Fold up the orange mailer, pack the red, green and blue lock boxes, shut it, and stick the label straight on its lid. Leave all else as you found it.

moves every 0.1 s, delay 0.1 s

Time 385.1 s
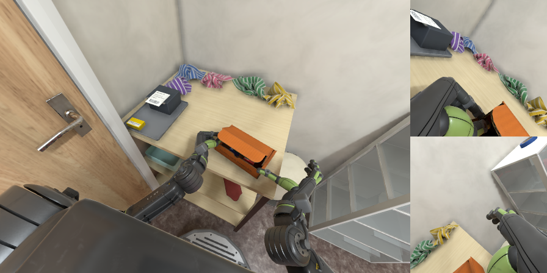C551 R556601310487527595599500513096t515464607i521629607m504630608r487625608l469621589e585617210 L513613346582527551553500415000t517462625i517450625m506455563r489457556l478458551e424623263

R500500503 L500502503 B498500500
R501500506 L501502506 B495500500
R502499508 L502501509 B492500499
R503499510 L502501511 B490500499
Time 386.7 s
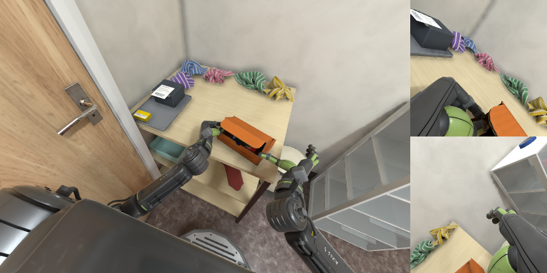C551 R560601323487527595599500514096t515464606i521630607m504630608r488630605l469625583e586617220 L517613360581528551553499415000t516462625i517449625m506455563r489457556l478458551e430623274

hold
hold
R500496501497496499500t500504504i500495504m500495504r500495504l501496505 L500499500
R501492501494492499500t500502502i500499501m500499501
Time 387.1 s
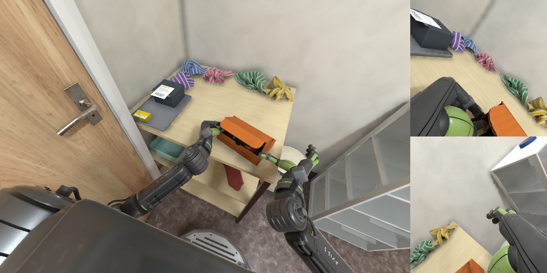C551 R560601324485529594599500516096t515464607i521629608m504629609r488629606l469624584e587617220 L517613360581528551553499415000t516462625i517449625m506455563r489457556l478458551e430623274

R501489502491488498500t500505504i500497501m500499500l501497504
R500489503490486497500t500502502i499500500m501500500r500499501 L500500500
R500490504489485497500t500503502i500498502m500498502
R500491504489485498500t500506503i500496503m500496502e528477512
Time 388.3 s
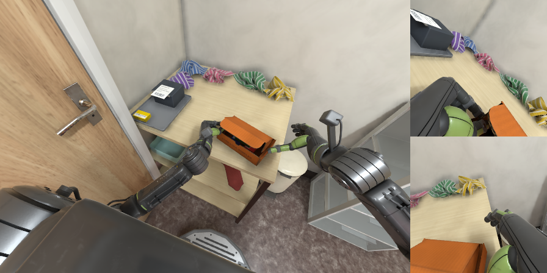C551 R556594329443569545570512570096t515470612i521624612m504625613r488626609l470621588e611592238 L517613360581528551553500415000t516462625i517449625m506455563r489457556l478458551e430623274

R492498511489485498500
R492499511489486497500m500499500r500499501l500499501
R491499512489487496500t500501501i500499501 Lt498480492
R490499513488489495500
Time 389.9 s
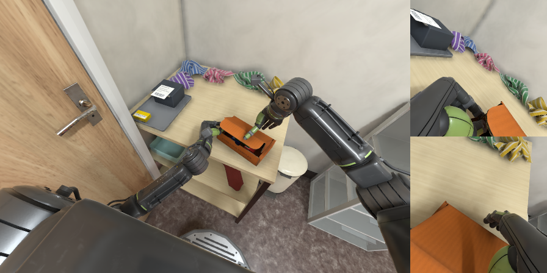C551 R540608347456589487553538576096t515473614i521620615m504621615r488622612l471618591e592579276 L517613360581528551553499415000t516462625i517449625m506455563r489457556l478458551e430623274

R500506499t500505503i500496502m500498501r500493505l501494505
R501505499l501494505
R500503499m500499501
R500502499t500504502r500498501
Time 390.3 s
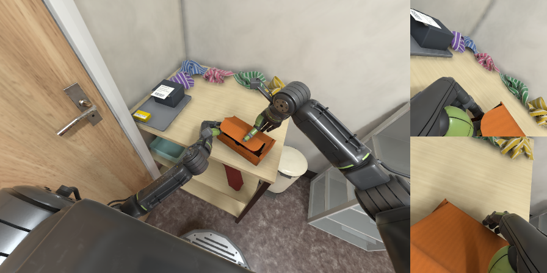C551 R540610347456589486553538576096t516475615i521617617m504619616r488616616l472612596e592580275 L517613360581528551553499415000t515462625i517449625m506455563r489457556l478458551e430623274

Ri500499501m500499501l500499501
Rt500505502i500498501m500499501r500498501 Lt498482493i502513495
Rm500499501l500499501 Lt498488495i501508497
Rt499502501r500499500 Lt498489497i501507498
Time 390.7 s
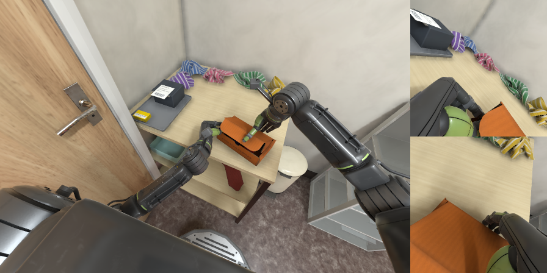C551 R540610347456589486553538576096t516478617i521616617m504618618r488615617l472611597e592581275 L517613360581528551553499415000t515462625i517449626m506455563r489457556l478458551e430623274

Rt499500500i500499501 Lt499487496i502509497
Rt500498499i500500501 Lt499485495i502511496
Rt500497498m500501500r499500500 Lt499491497i501507498
Rr500501500 Lt500499500i500501500
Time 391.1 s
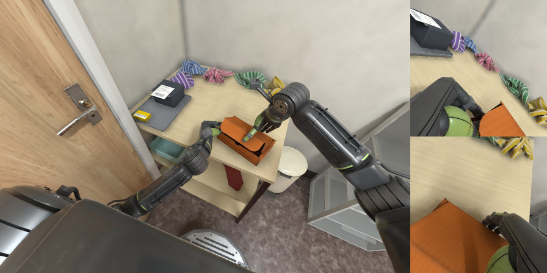C551 R540610347456589486553538576096t516475616i521617617m504618618r488615616l472611597e592581275 L517613360581528551553499415000t515462625i517448626m506455563r489457556l478458551e430623274

Ri500500499 Lt500502500i500498500
Rt499500500 Lt500504500i499496500
Lt500507499i498487501m500500502r500501501l500501501
Rr500499500 Lt499511499i497481499m500501506r500500503l501503503
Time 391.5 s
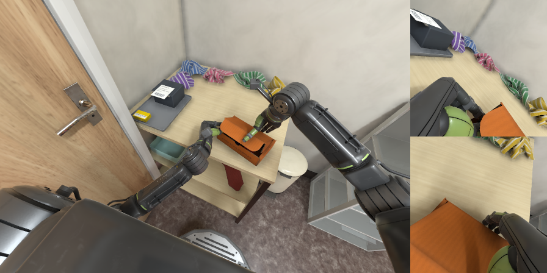C551 R540610347456589486553538576096t516474615i521617617m504618618r488616616l472611597e592581275 L517613360581528551553499415000t516467625i516447626m506455563r490457556l478458551e430623274

R500499499 Lt500506499i498479497m500500506r500501504l500501504
Lt500502500i499484496m500500503l501502504
Rt499500500r500501500 Lt500499500i500498500m500500502r501503504l501501505
Li501506502m500501505r500502504
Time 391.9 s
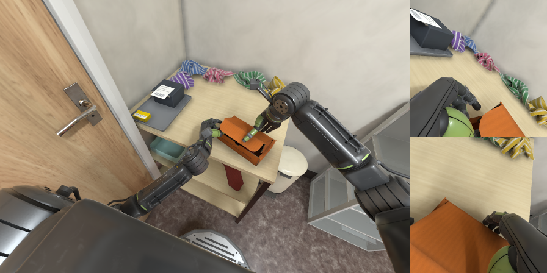C551 R540610347456589486553538576096t516474615i521617616m504618618r488616616l472611597e592581275 L517613359581528551553499415016t515472624i514427624m506456569r490459561l478461556e430623274

Li501508501r500501505l500499503
Ri500501500r500499500 Li500505500m500500502r500500502l500500502
Lm500500502r500500502
hold
hold
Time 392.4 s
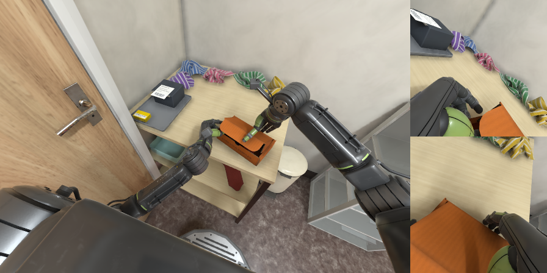C551 R540610347456589486553538576096t516474615i521618616m504618618r488617616l472611597e592581275 L517613360581528551553499415011t515472624i515434625m506457574r490460566l478461560e430623274

Rr500501500
Lm499499501
hold
Ri500501499m500502499r500504497l499506495
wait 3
Rt498501500
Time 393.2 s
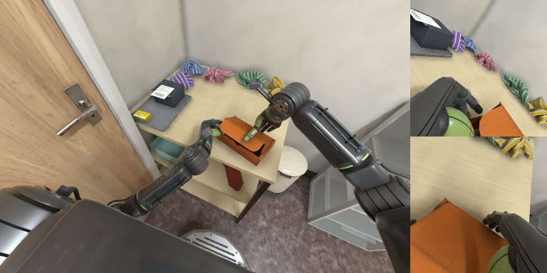C551 R540610347456589486553538576096t516474615i521619615m504620617r488620613l471617593e592581275 L517613360581528551553499415011t515472624i515434625m506456575r490460566l478461560e430623274

R500499499 L500499499
hold
Rt498501501 Lm501500500
hold
R500499499
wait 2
L500498498
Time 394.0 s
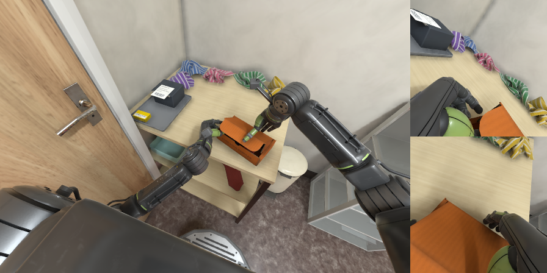C551 R540610347456589486553538575096t515474615i521619615m504620617r488620613l471617593e592580275 L517613359581528551553499415011t515472624i515434625m507456575r490460566l478461560e430623274

Lm499500500
hold
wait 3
Rt498501500 L501499499
hold
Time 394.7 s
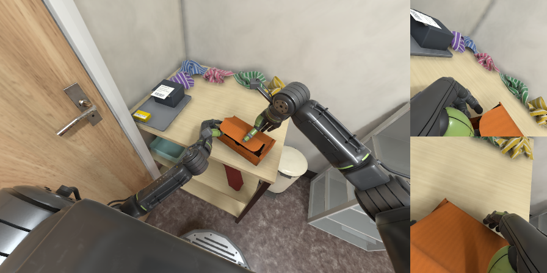C551 R540610347456589486553538575096t515474615i521619615m504620617r488620613l471617593e592580275 L517613359581528551553499415011t515472624i515435625m506456575r490460566l478461560e430623273

hold
L491497492
L480495485
Rt497501501 L473495486
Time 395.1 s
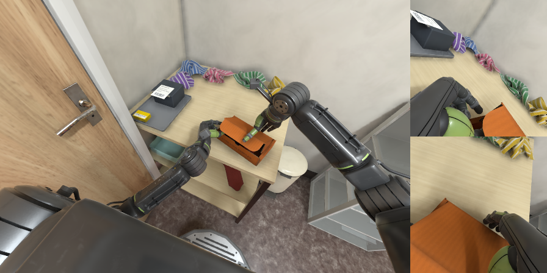C551 R540610346456589486553538575096t515474615i521619615m504620617r488620613l471617593e592580275 L513612356581528551553499415011t515472624i515435625m506456575r490460566l478461560e426623271

Rt499501501i500500501r500496502l501497503 L471495492t500495500i500505500e469491493
R499501499501503499500t500504502i500499500m500498500r500495504l501495504 L481495494501503500500e473490499
R498503500501505499500t500507503i500498501m500498501 L493496493501506500500t500495500i501505500
R499504500501504499500i500498501m500498501r500497502 L501496490500509500500t500495500i501505500
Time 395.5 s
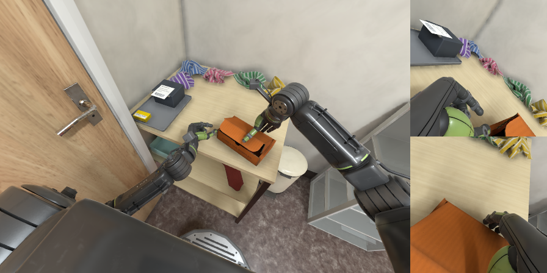C551 R540611347456589488556537574096t514474615i521618616m504619617r488617616l472612596e592581275 L505611353584528548550500413004t515467624i516439625m506456575r490460566l478461560e415619269

R501503500501502499500 L504496487500510500500t500496500i501505500
R502503500501501499500r500497501l500500501 L507497485500511500500t500495500i500505500
R503503501t501506503i500498501m500499501 L509497483500511500500t500495500i500505500
R504503501501500499500m500498501l500498501 L513498482500508500500t500495500i501505500
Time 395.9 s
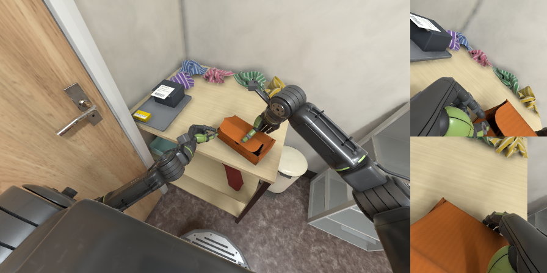C551 R540612348457590490558536573096t516477617i521617617m504618618r488616617l472611597e592581275 L508610346590528534535500406000t515462625i516445626m506456575r490460566l478461560e408615272

R504503501502500499500 L516499480500506500500t500495500i501504500e502502499
R503503500502501499500t498505502 L515500482t500495498i501506498m500500499e506504497
R502503499501501499500 L512500487t501489496i502512496m500500497r500499498l501499498
R502502499 L507500493t500495498i500506498r500500497
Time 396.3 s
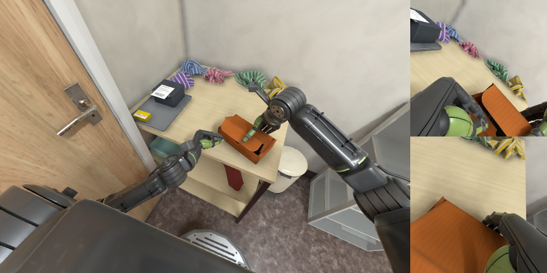C551 R541612348459591492559533573096t516478617i521616617m504617619r488615617l473608600e592582274 L513610339592527529530500405000t515459624i517448626m506456573r490460565l479461559e410616270

Rt497504501 Li500506498m500500497r500500497l501500497
Li500505498m501500497r500500497l500500498
Rt497503501 Lt500496499i500501500r500499498
Lt500496499i500499500m500500501r500499500l500500501
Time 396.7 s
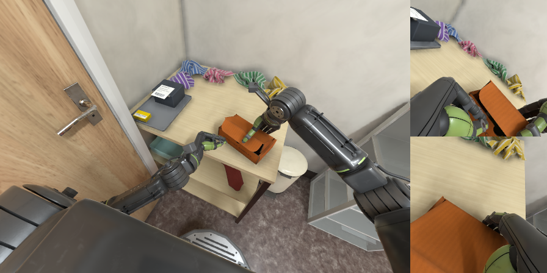C551 R542613348459591493560533573096t516479618i521616617m504617619r488615617l473608600e592582274 L514610339592527529530500405000t515461625i517450625m507456569r490460562l479460556e411617270

Lm500500503r500500502
Rt497503501 Lt501494498i501502499m500500502
Lt500496499i501500500m500500501
Lt500497499i500499500m500500501r500500501l500500501
Lr500500502
Lm500500501l500500501
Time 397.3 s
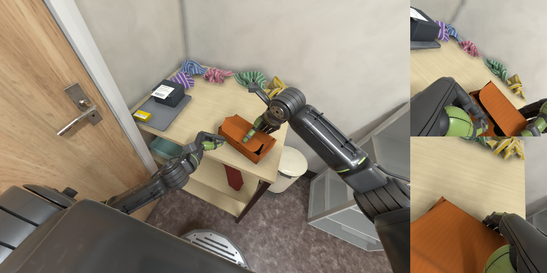C551 R542613348459591493560533573096t516478618i521616617m504617619r488615617l473608600e592582274 L514610339592527529530500405000t515461625i517450625m506456573r490460565l478461558e411617270

Rt496503500 Lm500500501
hold
Rt496502500l499502499
hold
Rl499501499
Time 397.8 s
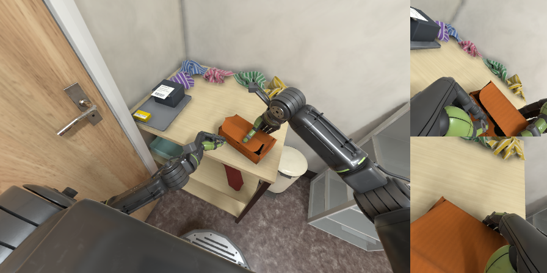C551 R542613348459591493560533573096t515479617i521617617m504617619r488615617l473609599e592582274 L514610339592527529530500405000t515461625i517450625m506456573r490460565l478461559e411617270

Rt497502501i500498501m500498501r500498501l499501499
Rt497503501i500497501
Rt497506502i500495502m500496501l500499500
Rt497508503m500496501r500497501l500499501
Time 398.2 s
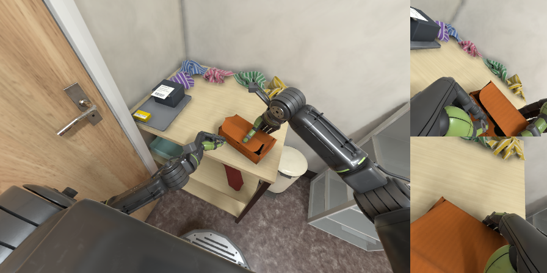C551 R542613348459591493560533573096t515479618i521616617m504616619r488615617l472610598e592582274 L514610339592527529530500405000t515461625i517450625m506456573r490460565l478461559e411617270

Rt497509503i500495502 Lt500497499
Rt497510504m500496502
Rt497511504i500495503
Rt498512504i500494503
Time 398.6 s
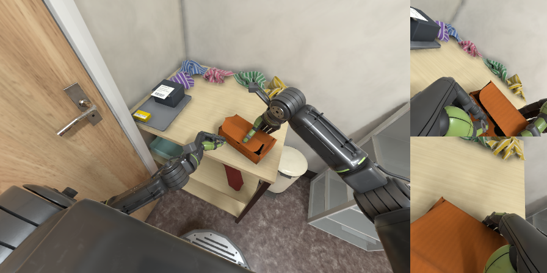C551 R542613348459591493560533573096t515479618i521615618m504615619r488614617l472609599e592582274 L514610339592527529530500405000t515461625i517450625m506456573r490460565l478461559e411617269

Rt498513504m500496502
Rt498513504i500493503m500495502l500499500
Rt498513504i500492503m500494502r500497501l500498501
Rt498515504i500491504m500493502 L501497499
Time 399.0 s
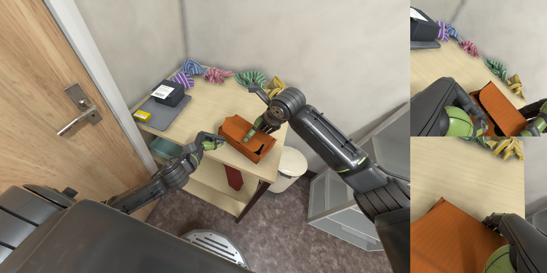C551 R542613348459591493560533573096t515481619i521615619m504615620r488614617l472608600e592582274 L514610339592527529530500405000t515461625i517450625m506456573r490460565l478461559e411617270

Rt498516504l500499501 L504492499500501500500
Rt498517504i499490504m500492502r500497501 L508486500500502500500
Rt498517504i499489504r500496502 L514484503501503500500
Ri499488504m500491502 L520486505501503500500
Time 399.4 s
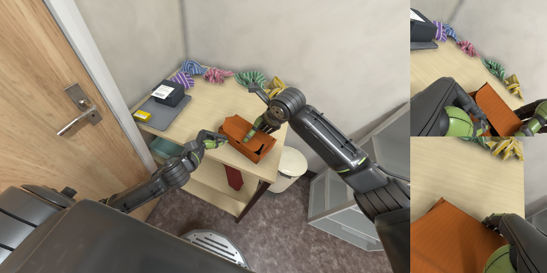C551 R542612348459591493560532573096t514484620i521614619m504615620r488614617l472607600e592582274 L517606339592527527528500404000t515461625i517450625m506456573r490460565l478461559e413617274

L519495505
Rt499515504r500494502l500498501 L515503505500501500500
L511507505
L508506505e506501505
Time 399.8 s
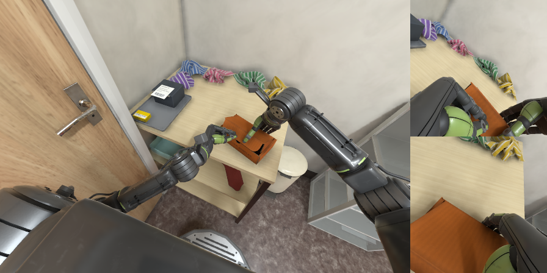C551 R542612348459591493560532573096t515484620i521614619m504614621r488613618l472606601e592582274 L524605341593527525526500403000t515461625i517450625m506456573r490460565l478461559e420619278

Rl500501500 L505504504
L503505503
Rt499514503r500494502l500499501 L504505503i500497501
L505505503i500496501
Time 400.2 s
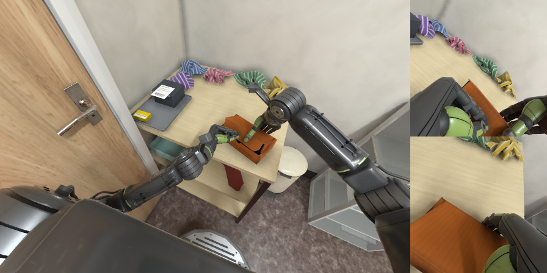C551 R542612348460591494560532573096t514486621i521614619m504615620r488613618l472607600e593582274 L526607343593527525525501403000t514463625i518452625m506456573r490460565l478461559e421619279

L506505504
R498501498 L507504504t500496498
L506503504
R497501497499500501500 L505502503t500495498
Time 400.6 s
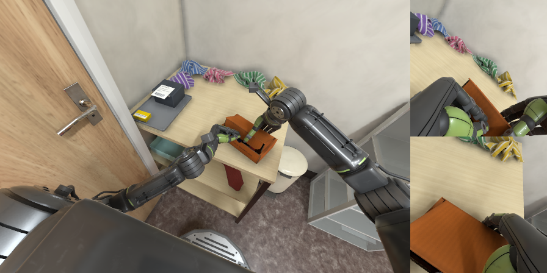C551 R542612349460591494560531573096t515489621i521615619m504615620r488613618l472607601e593582274 L528608345593527524525500403000t514463625i518453624m506456573r490460565l478461559e423619280

R497502497500500500500 Lt501493498i500496501m500500499r500500499l501500499
R496503497502499499500 L502502500i500497500m500500497r500500497l501500498
R496504496503499497500 L501503499t500493498i500497500
R497505496504499496500t497509502i501487504m501490502r501493502 L501504499t500494498i500496500m500500497r500499498l500499498
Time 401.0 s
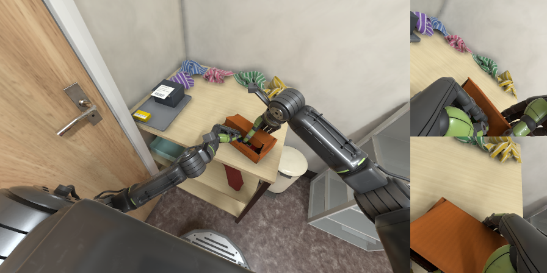C551 R542613349462592496561528574096t516489621i520615619m503615621r487613618l471607601e593582274 L528609345593527524525500403000t514463624i518453624m506456571r490460563l479461557e423620279

R497505497504499496500 L501504499i500496500r500499498
R497505497504499496500 L501503499i500496500
R496505497505499496500 L501503499i500496500m500500499
R497505497505499496500 L501503499i500496500l500500499
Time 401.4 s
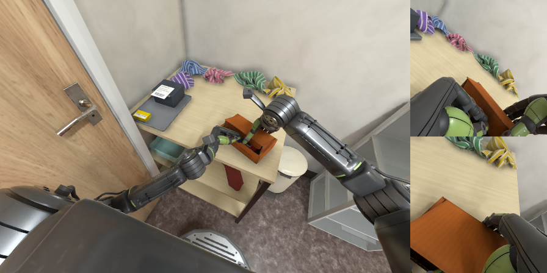C551 R542614348469595502563519575096t516489621i520614619m503614621r488612618l471607601e593583273 L528611345593527524525500403000t514463624i518453624m506456569r490459561l479460556e423620278

R497505497505499496500t496510502l500498501 L501502499i500496500
R497505497505499495500 L501501499500500500500t500495498i500496500
R497505497505499495500m501492502l500497502 L501500499i500496500
R497505497505499495500 L501499499i500496500
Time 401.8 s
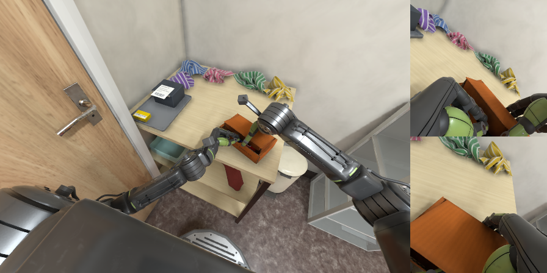C551 R542616348476597509564509576096t516488621i520614619m503613621r488611619l471606601e592584273 L528613345593528524525500403000t514463624i518452625m507456569r490459561l478460555e423620277

R498506498505499495500 L501498500i500496500
R498507498504499496500 Li500496500r500500499
R498506498504499496500 Li500496500
R498506498504499496500 L500495499i500496500
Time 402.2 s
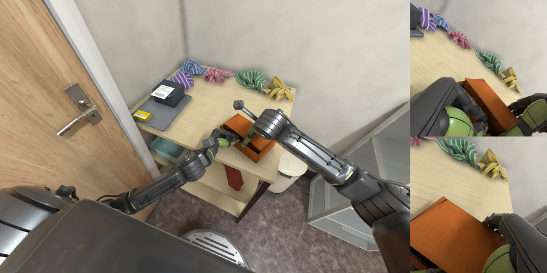C551 R542617348481597514565502576096t516488621i520614619m503612621r488610619l471606601e592585273 L528614345593528524525500403000t514462624i518452625m507456569r490459561l478460555e423620277

R498506498504498496500 L495495496i500496500
R498506497505498496500t494510501l501497502 L489494493t500496498i500496500e487496496
R498505497505499495500 L480492494i500496500e479492497
R498504498504499496500 L473490499i500496500e472488499
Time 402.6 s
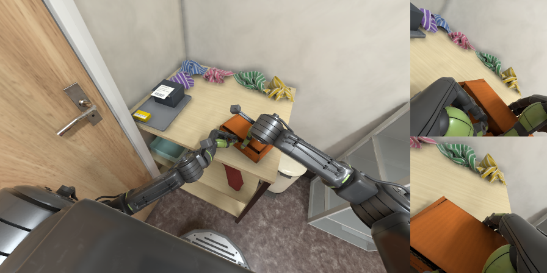C551 R542618348486597518564495577096t516488621i521614619m504612622r488610619l472606601e592586272 L524613343593528524525500403000t514462623i518451625m507456569r490459560l478460555e417619275

R499505499504499496500 L467488510i500497500e467483507
Ri501486505l501495502 L467486520i500497500e468479514
R500505499 L480490515i500497500e480485511
L493496506i500497500
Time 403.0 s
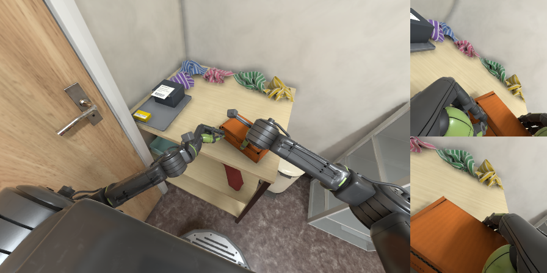C551 R542618349490597521564490577096t516488621i521614619m504612622r488610619l472606601e592586273 L511608349593528525525500403000t514462623i518451625m507456569r490459560l478460555e406611280

Li500498499
hold
R500505499 L501500499i500499499
Rt493511502m501495501r501497501l500495503 Lt501490497i501507497
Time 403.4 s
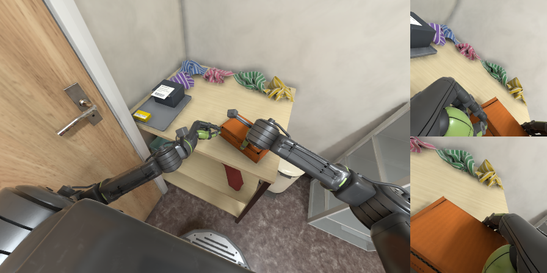C551 R542618349489597521564490577096t517487621i521614619m504612622r488609619l472606601e592586272 L510608349593528524525500403000t514460622i518448625m507456569r490459560l478460555e405611280

Lt500507501i499495501m500500506r500501506l500501505
L501501500i499495501m500500503r500501503l501501503
Li499496500m499500500r500500501l501500501
Lt501494497i501508496m500500497r500499498l500499498
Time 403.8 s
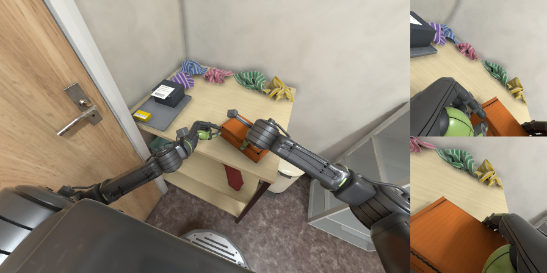C551 R542618349490597521564490577096t516487621i521614619m504612622r488609619l472606601e592586272 L511609349593528524525500403001t514466623i518444625m506456572r490460564l479461558e405611280

Lt503483493i503517492m500500497r500500497l500500498
Lt503481493i503518492m500500497r500500497l500500498
Lt502490497i500509496m500500497r499500497l501499498
Lt501500501i498500501m500500497r499500497l501499498
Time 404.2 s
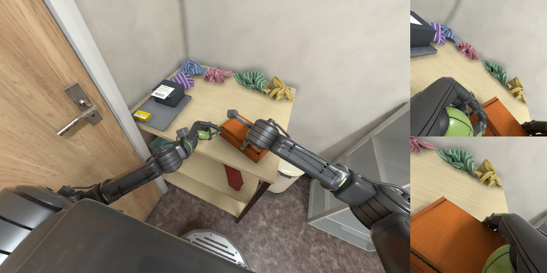C551 R542618349490597521564490577096t516487621i521614619m504612622r488609619l472606601e592586272 L511609349593528524525500403000t513459621i517451622m506456568r490459560l479460555e405611280

Lt502505502i500494503m500500497r500499497l500499498
Li498495502m500499498r500499498l500500498
Lm500499500r500499500l500500499
Lt501494498i501507497m500500502r500500502l500500501
